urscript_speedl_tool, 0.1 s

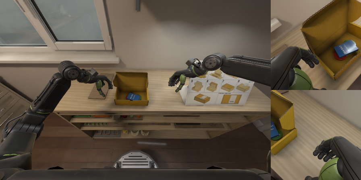R 235 404 378, -27 92 -29, -27 22 94, 50, tips 15 15 125, 21 80 125, 4 79 125, -13 80 121, -28 82 109. L -173 418 360, 25 95 -20, -34 -11 -94, 57, tips 15 -10 124, 24 -83 125, 6 -82 125, -10 -40 66, -21 -39 60. Base. Head 0 49. Camera 1407, 0 75 66, 100 0 0

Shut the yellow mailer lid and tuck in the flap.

speedl(in_tool([0.089, 0.086, 0.022, 0.52, 0.27, 0.03]), a=5) # right
rq_move(123) # right
set_thumb([0.000, 0.000, 0.000]) # right
set_index([0.000, 0.000, 0.000]) # right
set_middle([0.000, 0.000, 0.000]) # right
set_ring([0.000, 0.000, 0.000]) # right
set_little([0.000, 0.000, 0.000]) # right
speedl(in_tool([-0.061, -0.070, -0.039, -0.56, 0.33, -0.10]), a=5) # left
rq_move(103) # left
set_thumb([0.000, 0.000, 0.000]) # left
set_index([0.000, 0.000, 0.000]) # left
set_middle([0.000, 0.000, 0.000]) # left
set_ring([0.000, 0.000, 0.000]) # left
set_little([0.000, 0.000, 0.000]) # left
set_base([0.000, 0.000, 0.00])
set_head([0.00, 0.00])
